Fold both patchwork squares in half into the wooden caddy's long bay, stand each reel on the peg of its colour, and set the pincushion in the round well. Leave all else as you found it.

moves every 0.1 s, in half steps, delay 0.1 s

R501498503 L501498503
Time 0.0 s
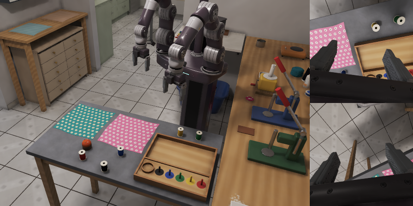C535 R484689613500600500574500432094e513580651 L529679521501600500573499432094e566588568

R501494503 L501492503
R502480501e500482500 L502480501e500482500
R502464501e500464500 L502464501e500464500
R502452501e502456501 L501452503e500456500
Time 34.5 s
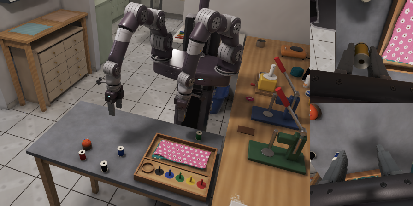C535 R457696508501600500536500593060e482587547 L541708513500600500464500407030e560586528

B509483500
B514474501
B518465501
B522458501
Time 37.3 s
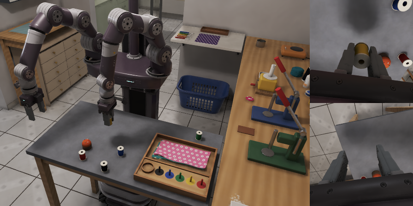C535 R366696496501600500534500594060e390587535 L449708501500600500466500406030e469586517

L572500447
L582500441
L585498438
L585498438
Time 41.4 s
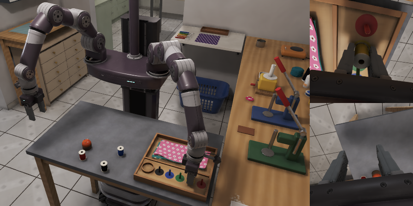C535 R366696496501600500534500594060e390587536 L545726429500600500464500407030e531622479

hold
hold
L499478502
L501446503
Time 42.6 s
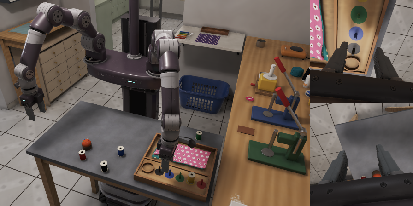C535 R366696496501600500534500594060e390587535 L516711435501600500464500407055e515603483

L394504527
L393502524
L393502524
L396504523
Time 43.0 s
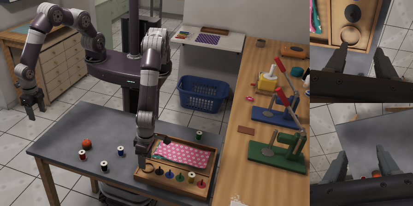C535 R366696496500600500534500594060e390587536 L493712440501600500464500407055e501601484

L396504523
L395502525
L396502523
L394502522
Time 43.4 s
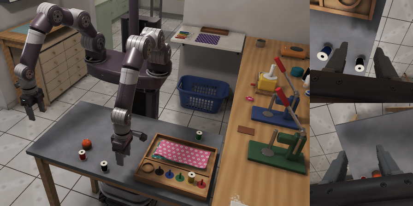C535 R366696496501600500534500594060e390587536 L470713445501600500464500407055e487603487

L404502521
L424502517
L451502513
L479500505
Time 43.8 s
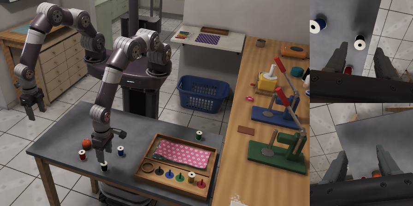C535 R366696496501600500534500594060e390587536 L450713449501600500464500407055e475606490

hold
hold
hold
L503526504
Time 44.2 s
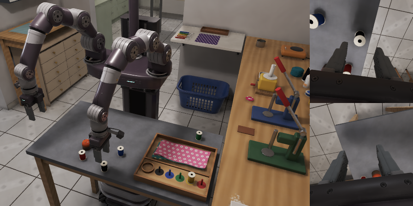C535 R366696496501600500534500594060e390587536 L449713449500600500464500407055e474607491

L504554506
L504566505
L503566504
L503558504
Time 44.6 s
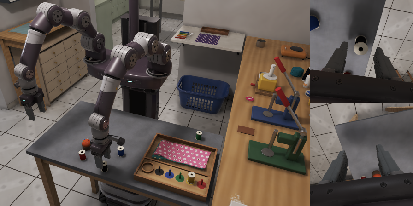C535 R366696496501600500534500594060e390587536 L449725450500600500464500407055e473614489

L503548504
L503528504
hold
hold
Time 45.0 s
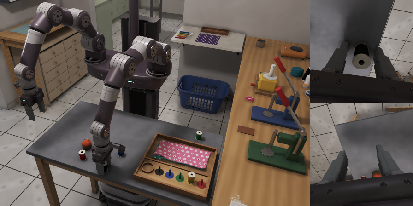C535 R366696496501600500534500594060e390587536 L449734450500600500464500407055e472622487

hold
L502498501
hold
L501496498
hold
L502498501
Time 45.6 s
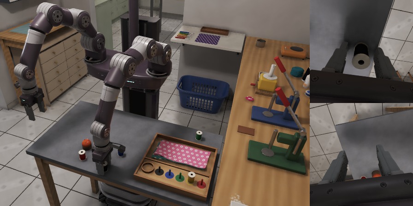C535 R366696496501600500534500594060e390587536 L449734450500600500464500407055e472622487

hold
hold
L501498503500500500470
hold
hold
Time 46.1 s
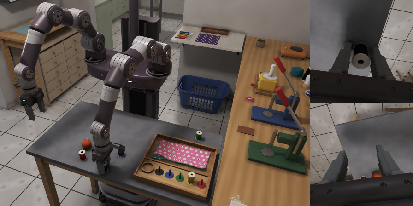C535 R366696496501600500534500594060e390587536 L449734450500600500464500407029e472622487

L502498501
L502480501
L502450501
L504422500
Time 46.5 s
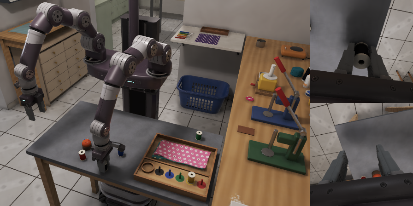C535 R366696496501600500534500594060e390587536 L449731449500600500464500407029e472621487

L509406500
L528410498
L557428493
L583456491
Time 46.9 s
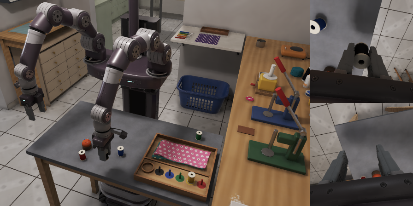C535 R366696496501600500534500594060e390587536 L453712449500600499464499407029e476606491

L598482487
L603496487
L605500488
L605500488
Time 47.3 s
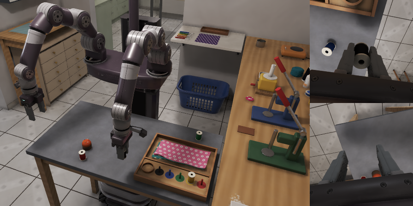C535 R366696496501600500534500594060e390587536 L474709446499600500464500407029e488599489

L605500488
L605502488
L605502488
L595500490
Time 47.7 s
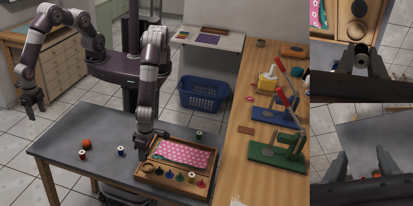C535 R366696496501600500534500594060e390587536 L497709443499600500464500407029e501598487

L578500493
L552500495
hold
L504498502
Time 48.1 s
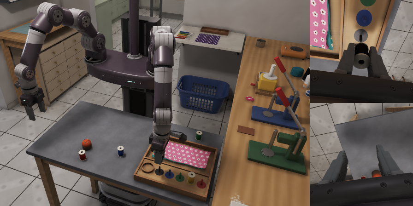C535 R366696496501600500534500594060e390587536 L511709441500600500464500407029e511599486

hold
L501498503
hold
hold
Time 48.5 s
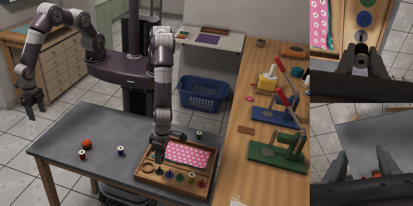C535 R366696496501600500534500594060e390587536 L511709441500600500464500407029e511599486

hold
L500498504
hold
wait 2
L501518503
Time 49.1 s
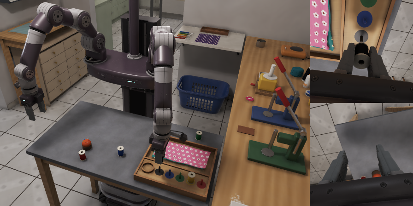C535 R366696496501600500534500594060e390587536 L511709442500600500464500407029e511598486

L502538501
L502540501
L502532501
L501530503
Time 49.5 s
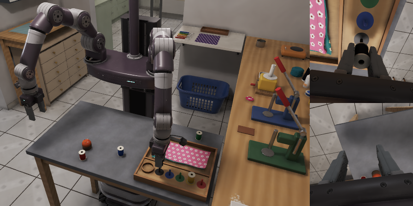C535 R366696496501600500534500594060e390587536 L511716442500600500464500407029e511603484

L499532502
L499536502
L501534503
L501520503
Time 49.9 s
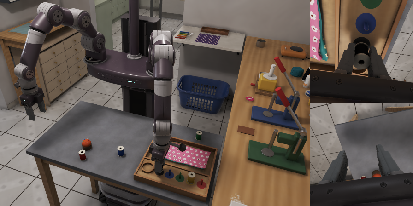C535 R366696496501600500534500594060e390587536 L511723442500600500464500407029e511610481

hold
hold
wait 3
L499496502
hold
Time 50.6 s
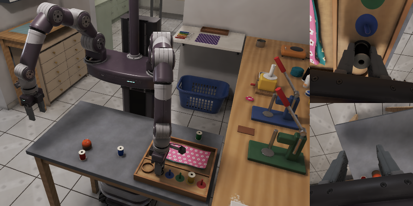C535 R366696496501600500534500594060e390587536 L512727442500600500464500407029e511612481

L499498502
hold
hold
L499498502500500500520
hold
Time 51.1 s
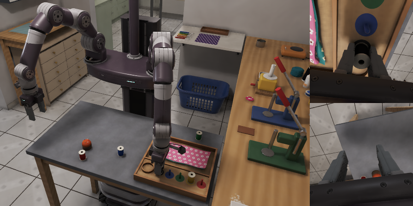C535 R366696496501600500534500594060e390587536 L511726442500600500464500407029e511612481

hold
L502498501
L502480501
L501450503
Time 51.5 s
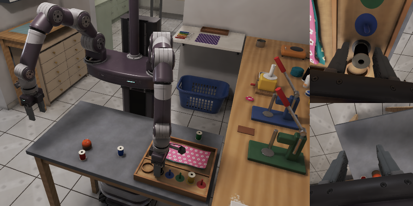C535 R366696496501600500534500594060e390587536 L511726442500600500464500407049e511612481

L490432511
L471426521
L451442535500500500505
L431474548
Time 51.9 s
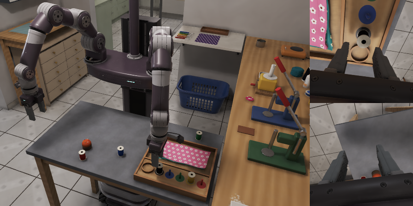C535 R366696496501600500534500594060e390587536 L507712444500600499464499407051e509600485

L420498556
L418504559
L420506560
L418506559
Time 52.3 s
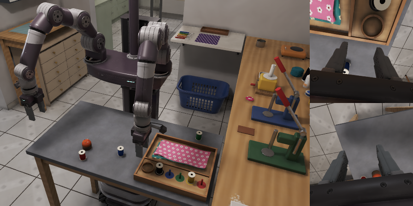C535 R366696496501600500534500594060e390587535 L490711456500600499464499407054e499595491

L418506559
L418506559
L428506553
L442504544
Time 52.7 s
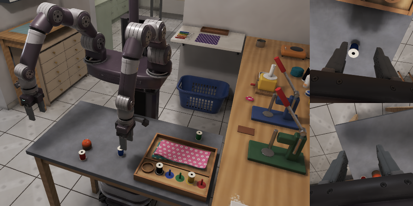C535 R366696496501600500534500594060e390587535 L472712468501600499464500407054e486593497

L462502530
L484500514
hold
L502500501
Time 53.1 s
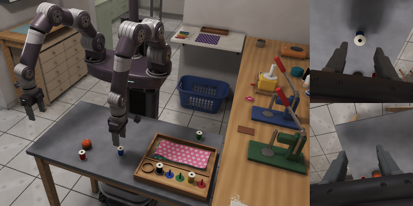C535 R366696496501600500534500594060e390587535 L465713473500600499464500407054e480593500

hold
hold
L503528504
L502556505
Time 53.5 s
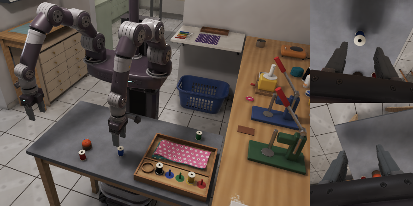C535 R366696496501600500534500594060e390587536 L465714473500600500464499407054e480593500

L503566504
L503564504
L503560504
L501550503
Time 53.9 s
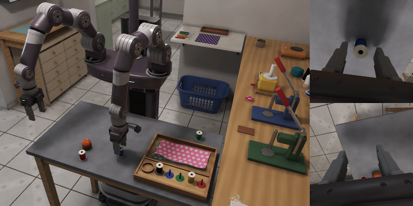C535 R366696496501600500534500594060e390587536 L465729474500600500464500407054e477605495

L502526501
L502506501
hold
hold
L502498501500500500470
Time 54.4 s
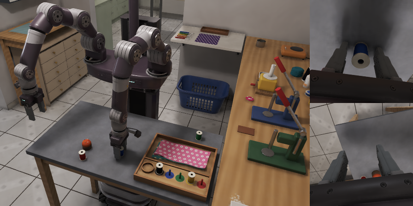C535 R366696496501600500534500594060e390587536 L465734474500600500464500407054e476611493

hold
hold
hold
L501492503
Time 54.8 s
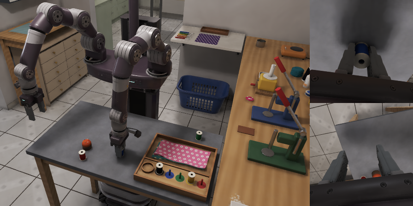C535 R366696496501600500534500594060e390587536 L465734474500600500464500407028e476611493

L501462503
L502430501
L506408496
L516402490
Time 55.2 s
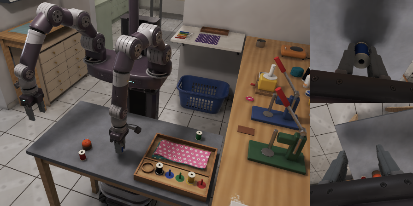C535 R366696496501600500534500594060e390587536 L465726474500600499464499407028e478604495

L544420475
L571448458
L585476447
L593494442
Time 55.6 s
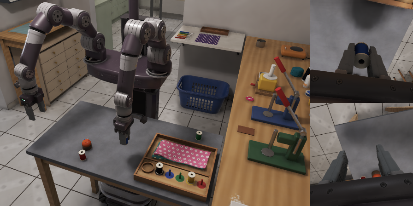C535 R366696496501600500534500594060e390587535 L474709468499600500464500407028e487591498

L595500441
L594500443
L594500443
L594500443
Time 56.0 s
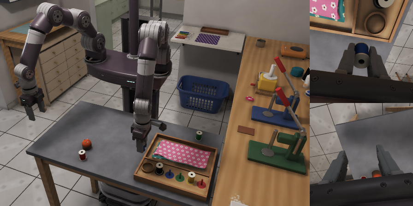C535 R366696496501600500534500594060e390587536 L494709455499600500464500407028e501593492

L594500443
L593502444
L578502452
L561500464
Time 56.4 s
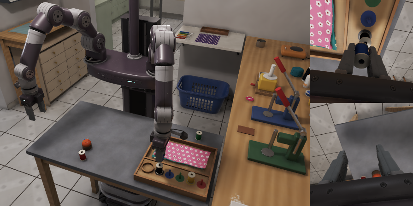C535 R366696496501600500534500594060e390587536 L514709443499600501464500407028e513598486

L533498483
L511498497
hold
hold
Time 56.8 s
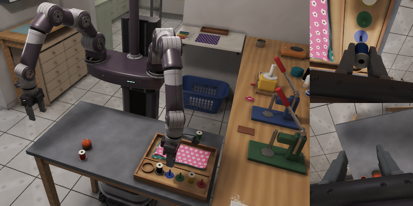C535 R366696496501600500534500594060e390587536 L523709437500600500464500407028e518601485

L498520504
L498538504
L501538503
L502532501
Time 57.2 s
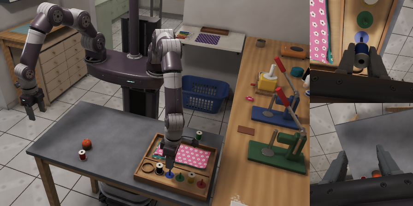C535 R366696496501600500534500594060e390587536 L522713438500600500464500407028e518604483

L501532503
L498534504
L499534502
L501534503
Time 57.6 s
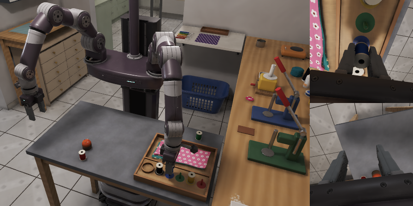C535 R366696496501600500534500594060e390587536 L522721437500600500464500407028e518610481

L501520503
hold
hold
hold
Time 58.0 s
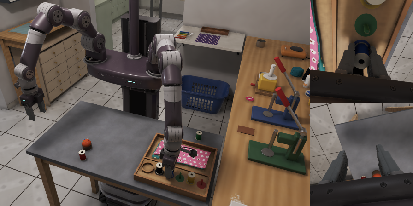C535 R366696496501600500534500594060e390587536 L522726437500600500464500407028e518614480

L499498502
L499498502500500500522
hold
hold
hold
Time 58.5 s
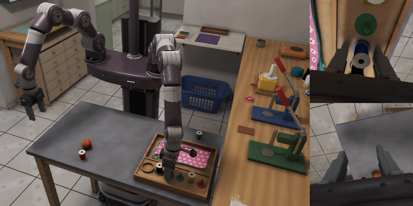C535 R366696496501600500534500594060e390587536 L522726437500600500464500407050e518614480

L501480503
L500450500
L507430513
L519424532
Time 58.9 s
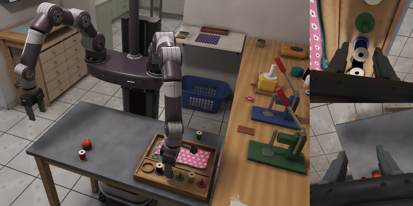C535 R366696496501600500534500594060e390587536 L523719438500600500464500407050e518610481

L533442555500500500505
L545474575
L554496584
L557504587
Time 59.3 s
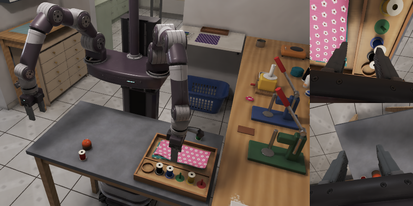C535 R366696496501600500534500594060e390587536 L531710451500600499464499407055e522597489

L554504588
L554504588
Re500504500 L554504588e544484529
L556504589
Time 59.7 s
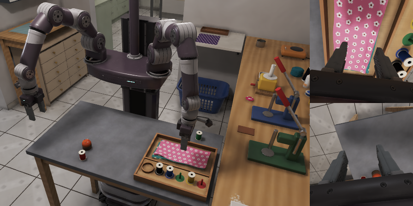C535 R366696496501600500534500594060e390587535 L543711469500600499464499407055e531592497

L556504589
L556504589
L554502588
L555504591
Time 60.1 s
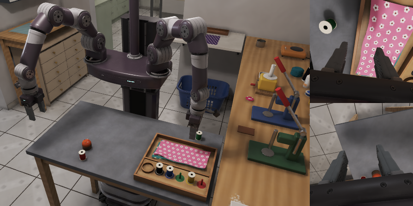C535 R366696496501600500534500594060e390587536 L555712488499600499464499407055e541589506

L550504582
L539502565
L526500542
L511500522
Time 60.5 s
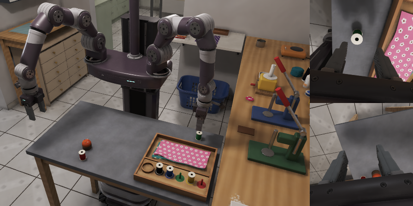C535 R366696496501600500534500594060e390587536 L564713504499600499464499407055e550589516

hold
hold
hold
L499528502
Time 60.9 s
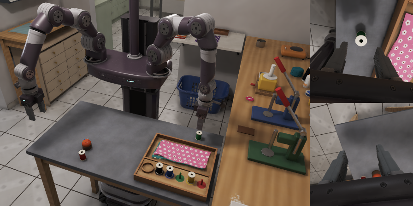C535 R366696496501600500534500594060e390587536 L565713505500600500464500407055e552589517

L499556502
L500566500
Re500498500 L500566500e514562487
L498560504
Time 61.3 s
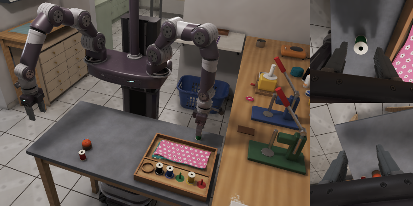C535 R366696496500600500534500594060e390587536 L565725505499600500464500407055e556598514

Re500498500 L498548504e501548498
Re498496499 L498526504e497528501
Le500508500
hold
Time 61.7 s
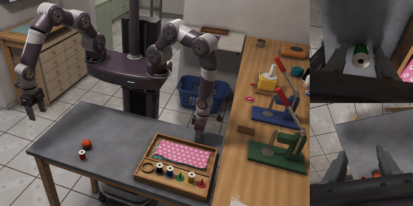C535 R366696496500600500534500594060e390587535 L565734505500600500464500407055e557608513

hold
L501498503500500500470
hold
L499498502
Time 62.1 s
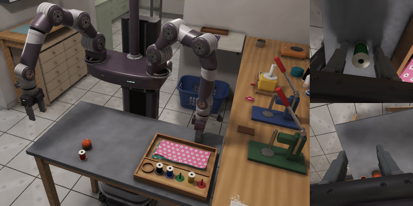C535 R366696496501600500534500594060e390587535 L565734505500600500464500407039e557608513

hold
L499492502
L499464502500500500495
L500430500
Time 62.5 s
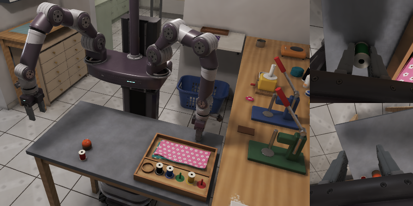C535 R366696496500600500534500594060e390587535 L565733505500600500464500407029e557608512

L497408496
L493402487
L481420459
L468446430
